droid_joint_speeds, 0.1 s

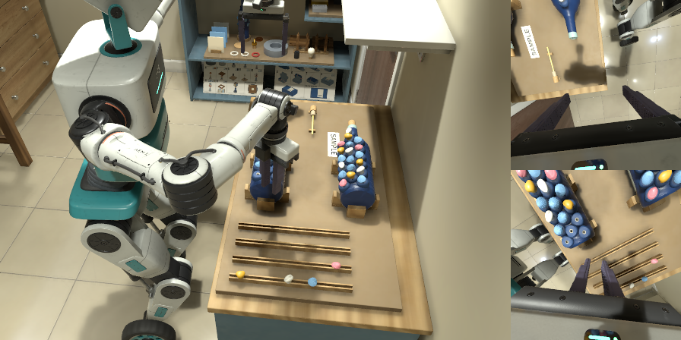R joints 105 45 -100 108 -80 87 16, 437 -187 172, 0 1 -100, 72 -70 -1, 27. L joints 129 66 -116 99 106 -98 114, 431 383 253, 0 0 -100, -99 12 0, 128. Torso joints 340. Base. Camera 385 -976 988, 1 72 -69, 100 -1 0

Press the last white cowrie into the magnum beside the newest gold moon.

[-0.07, 0.54, -0.04, -0.16, -0.17, 0.08, -0.59, 0.72, 0.00, 0.00, 0.00, 0.00, 0.00, 0.00, 0.00, 0.00, 0.000, 0.000, 0.000, 0.00]
